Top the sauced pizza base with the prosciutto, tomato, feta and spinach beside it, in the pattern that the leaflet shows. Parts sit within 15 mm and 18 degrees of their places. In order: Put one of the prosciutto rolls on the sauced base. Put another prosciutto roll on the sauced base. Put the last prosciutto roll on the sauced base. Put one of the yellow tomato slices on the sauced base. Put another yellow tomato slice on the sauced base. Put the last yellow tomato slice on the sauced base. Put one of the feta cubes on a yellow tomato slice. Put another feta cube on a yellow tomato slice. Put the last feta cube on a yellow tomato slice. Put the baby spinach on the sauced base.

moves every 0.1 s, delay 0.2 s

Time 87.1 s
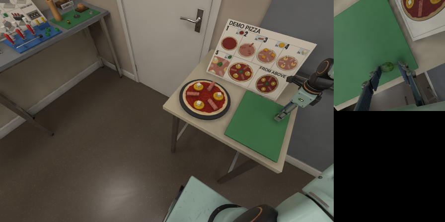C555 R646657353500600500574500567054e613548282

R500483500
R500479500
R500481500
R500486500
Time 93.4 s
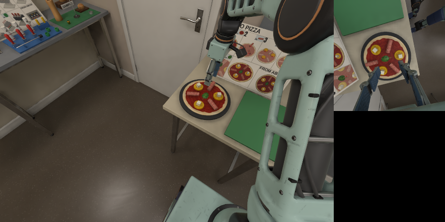C555 R552615378500600501442501418059e548516295

R498484495
R500494498
hold
hold
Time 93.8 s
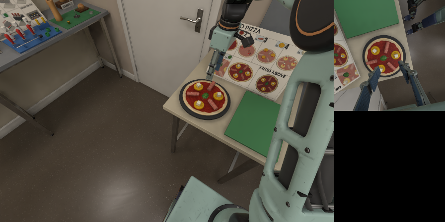C555 R551606375500600500442500418059e547513291

R500500500
hold
hold
hold
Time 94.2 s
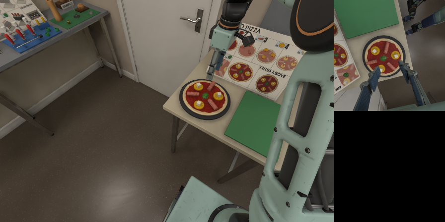C555 R552606375500600500442500418059e547513291

hold
hold
hold
hold
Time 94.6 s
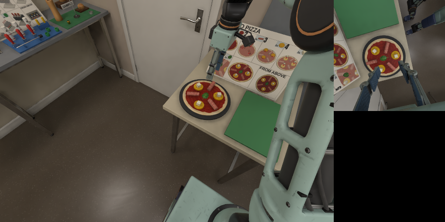C555 R552606375500600500442500418059e547513291

done
